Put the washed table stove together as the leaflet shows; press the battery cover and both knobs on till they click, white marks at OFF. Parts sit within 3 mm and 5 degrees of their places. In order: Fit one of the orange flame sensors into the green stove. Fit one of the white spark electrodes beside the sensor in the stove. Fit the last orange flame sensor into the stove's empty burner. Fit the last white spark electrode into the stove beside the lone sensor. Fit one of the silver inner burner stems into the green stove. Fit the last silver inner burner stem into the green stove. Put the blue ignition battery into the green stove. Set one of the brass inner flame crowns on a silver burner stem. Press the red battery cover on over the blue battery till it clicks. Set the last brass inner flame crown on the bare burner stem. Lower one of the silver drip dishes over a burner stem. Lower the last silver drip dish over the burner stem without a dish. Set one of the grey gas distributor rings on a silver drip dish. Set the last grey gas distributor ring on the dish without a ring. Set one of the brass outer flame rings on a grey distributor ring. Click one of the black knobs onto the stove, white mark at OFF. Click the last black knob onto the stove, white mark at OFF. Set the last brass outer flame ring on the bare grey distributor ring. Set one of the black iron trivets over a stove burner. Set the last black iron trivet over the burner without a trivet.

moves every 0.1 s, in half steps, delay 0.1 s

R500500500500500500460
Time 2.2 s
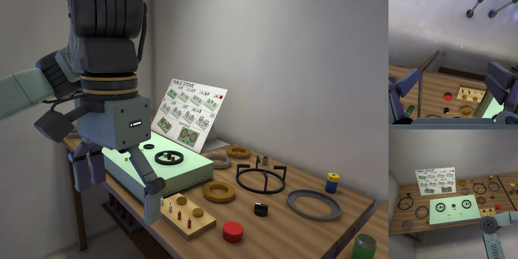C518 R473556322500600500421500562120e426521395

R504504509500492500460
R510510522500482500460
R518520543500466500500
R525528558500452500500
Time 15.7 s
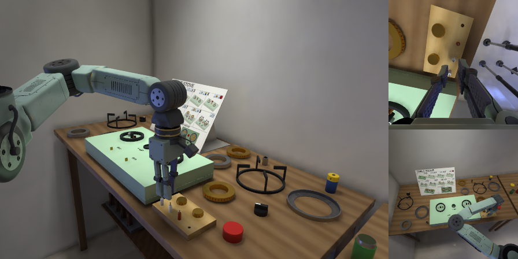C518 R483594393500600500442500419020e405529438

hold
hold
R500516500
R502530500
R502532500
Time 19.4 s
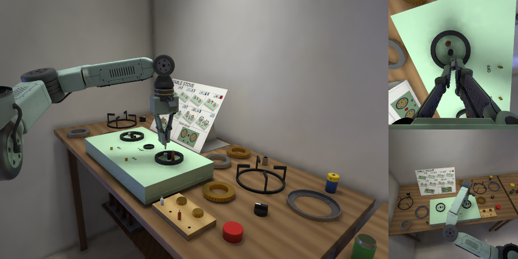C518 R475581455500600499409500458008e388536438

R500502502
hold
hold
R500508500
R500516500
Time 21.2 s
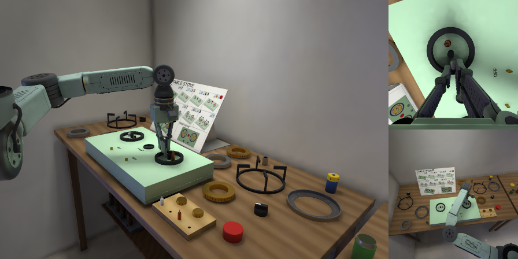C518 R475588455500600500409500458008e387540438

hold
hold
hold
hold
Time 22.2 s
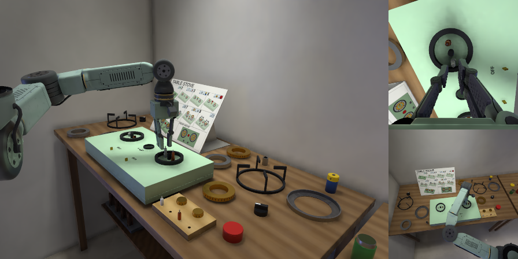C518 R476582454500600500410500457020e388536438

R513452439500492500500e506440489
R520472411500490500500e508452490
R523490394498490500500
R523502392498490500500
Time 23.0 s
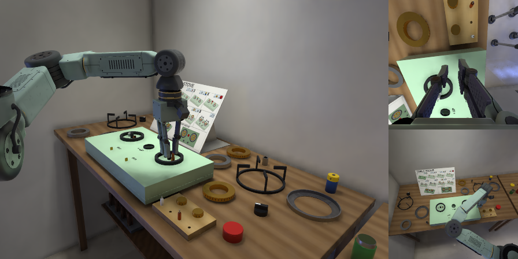C518 R483577418500600501416500446020e394524436

R523522396498490498500e553500502
R522526398498490500500e559494499
R519538407498490500500
R516550422498492500500
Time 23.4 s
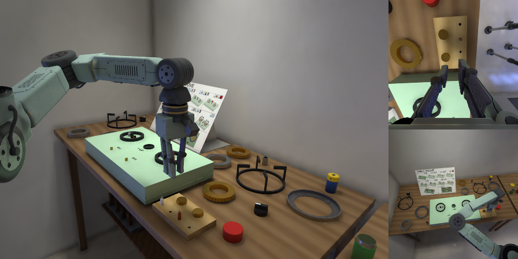C518 R488584394500600500420500440020e409524436

R510554447500494498500
R506552468500494498500
R504534487
R501518496
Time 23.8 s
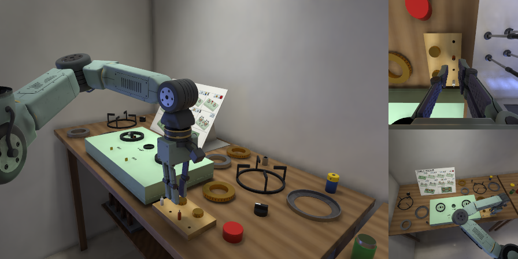C518 R490593386500600501423500436020e415526436

R500506500
hold
hold
hold
R500514500
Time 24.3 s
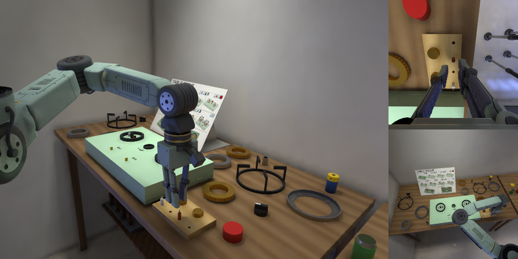C518 R490594386500600500423500436020e415527437

R502528498
R502532498
R500526500
R498524500
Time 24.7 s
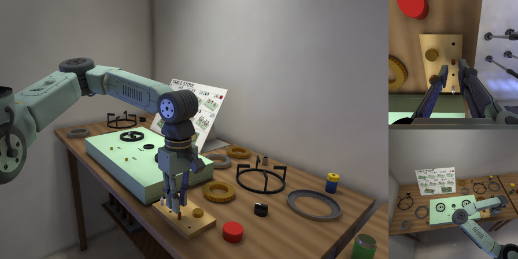C518 R490599386500600500423500436020e416529437

R500524500
R500518500
R500510500
R500504500
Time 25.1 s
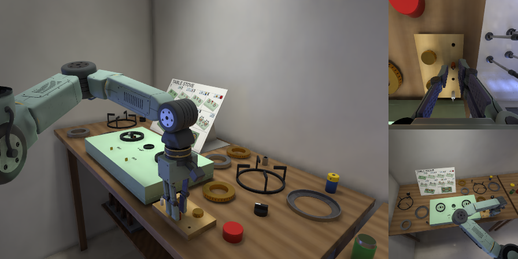C518 R490604386500600500423500436020e417531438

hold
hold
R500500500500500500487
hold
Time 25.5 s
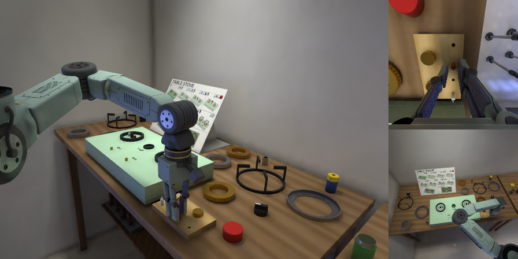C518 R490604386500600500423500436019e417531438

hold
hold
R500498500
R500484500
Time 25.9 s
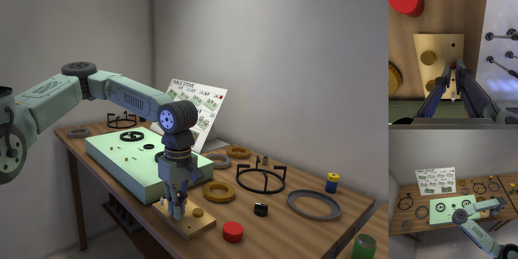C518 R490604386500600500423500436008e417531438

R498466502500500500497
R496446511
R490434524
R479434549
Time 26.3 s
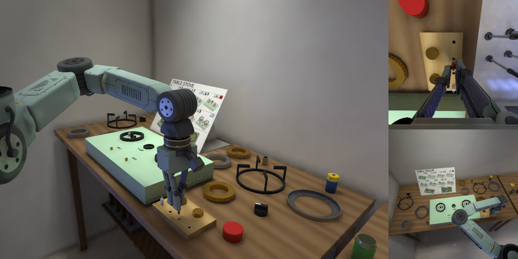C518 R489594388501600500423501436008e413526437

R465444574
R458462591
R456476600
R454486602
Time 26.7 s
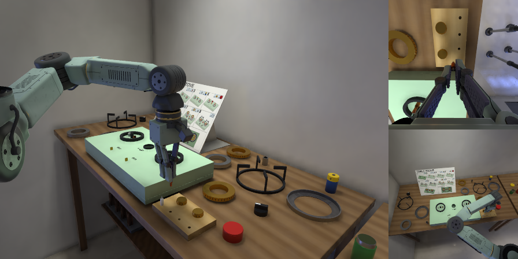C518 R482585403501600500423501436008e400525437

R454492602
R454494602
R452494603
R452494603
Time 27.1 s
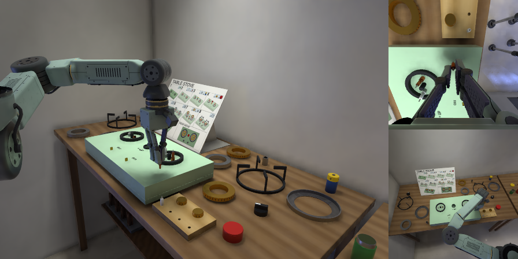C518 R473583424501600500423500437008e384528435

R454494602
R454496604
R456496602
R456494600
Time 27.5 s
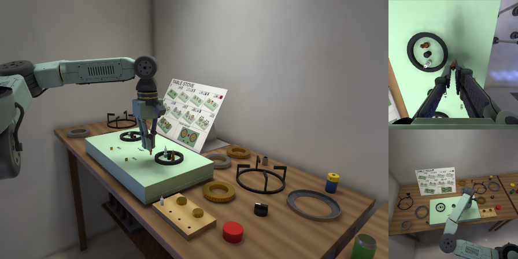C518 R463582446501600499423500437008e374531433

R454494600
R454494602
R456496600
R454496602
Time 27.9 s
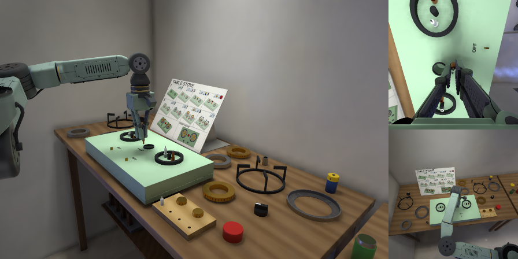C518 R453581467501600499423500437008e371533432

R456496600
R457498598
R462500589502498502500
R469504573
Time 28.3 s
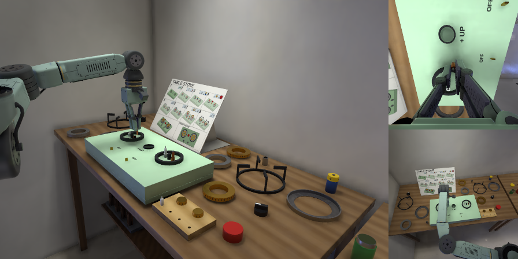C518 R443580490501600499423500436008e374534434

R476506557502500502500
R488510533
R495508515
R501504504
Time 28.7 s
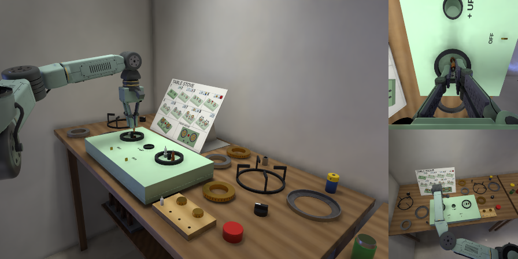C518 R439582498500600499423500436008e377534435

hold
hold
hold
R500508500
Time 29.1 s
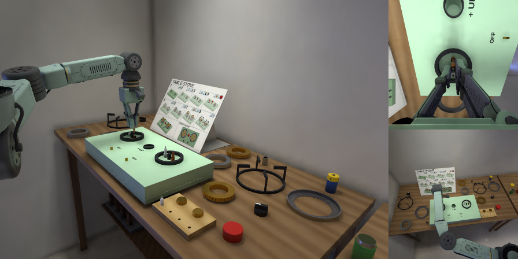C518 R439582499500600500423500436008e377535435

R502514500
R502516500
R500512500
R500512500
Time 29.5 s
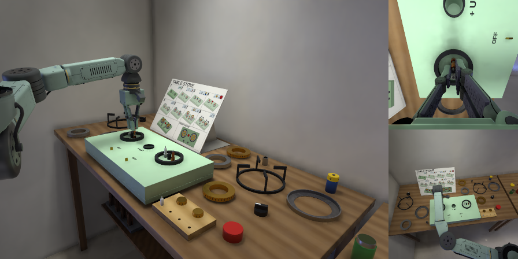C518 R439585498500600500423500436008e376536435

R500512500
R500512500
R500514500
R500512500
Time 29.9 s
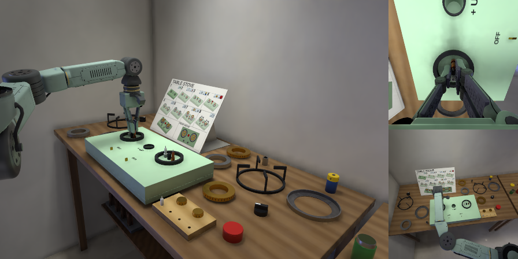C518 R439587499500600500423500436008e376537435

R500508500
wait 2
R500500500
hold
R500500500500500500512
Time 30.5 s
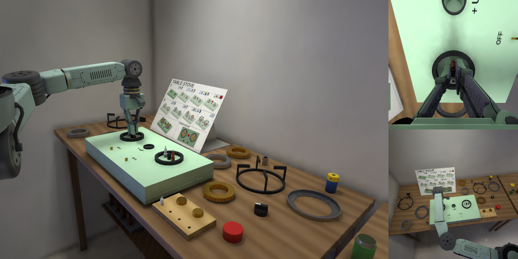C518 R439588499500600500423500436008e376538435

hold
hold
hold
hold
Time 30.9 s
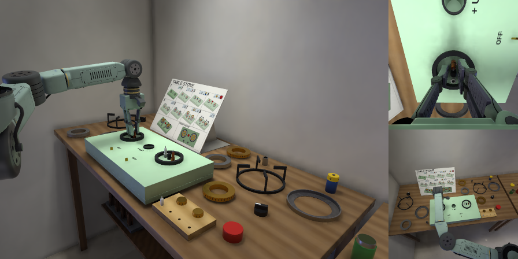C518 R439588499500600500423500436020e376538435

hold
R500484500
R502466498
R504448487
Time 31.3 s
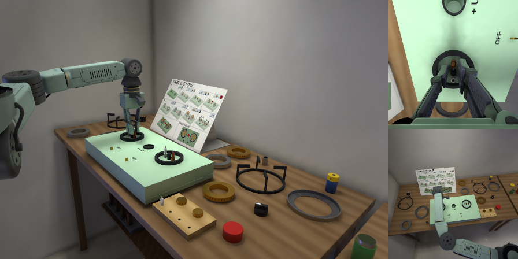C518 R439586499500600500423500436020e376537435

R509444474
R522452445
R532468419
R537484406
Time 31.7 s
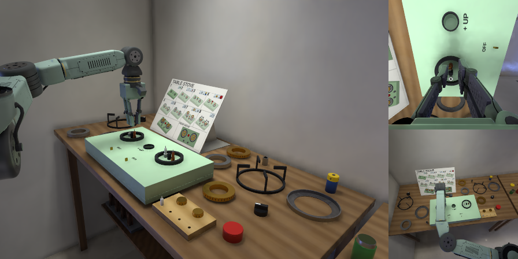C518 R444576488500600501423500436020e373531433

R539494403
R539504401
R540508399e489506498
R540510399
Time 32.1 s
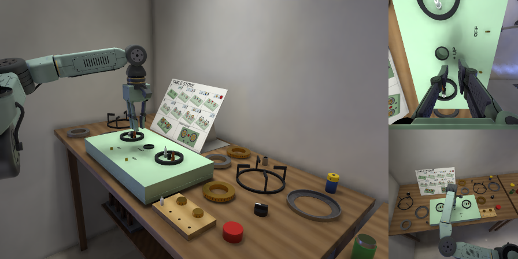C518 R451575470500600501423500436020e371529431

R539510401
R539510401
R539508401
R542508399
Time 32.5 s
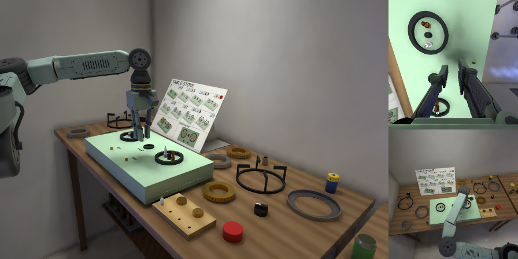C518 R459577449499600501423500436020e371529431

R540508399
R540510399
R539510401
R539512403
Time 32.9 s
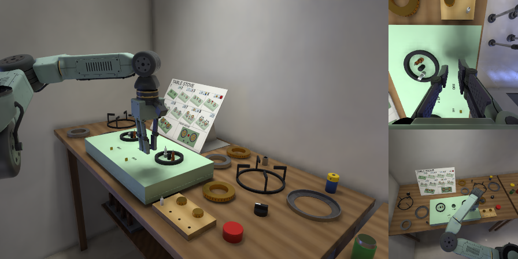C518 R467579428499600501423500436020e376527433

R541518403
R538526408
R532532419
R524538441
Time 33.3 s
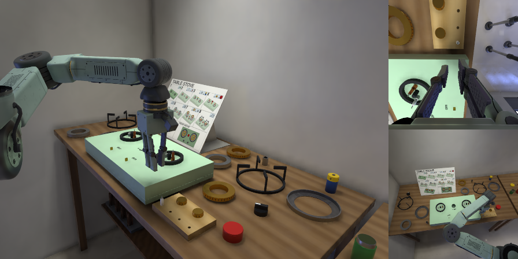C518 R475583408499600501423500436020e387525435

R515540461
R509530482
R503516493
hold
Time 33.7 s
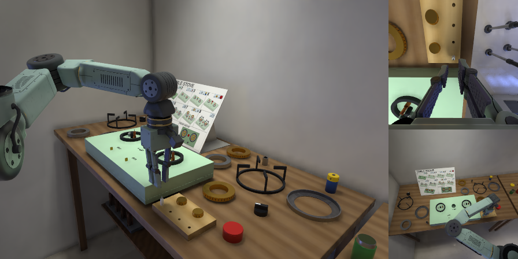C518 R477590401499600500423500436020e395526437

hold
hold
R500516502
R500530502
R500536500
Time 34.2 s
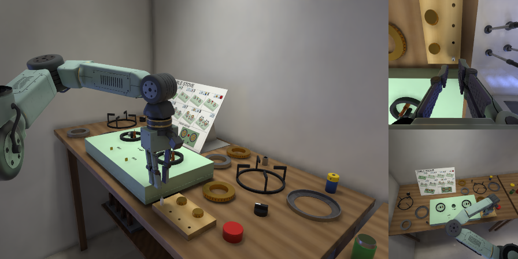C518 R477593401500600500423500436020e395528437

R500534500
R500530500
R500526500
R500524500
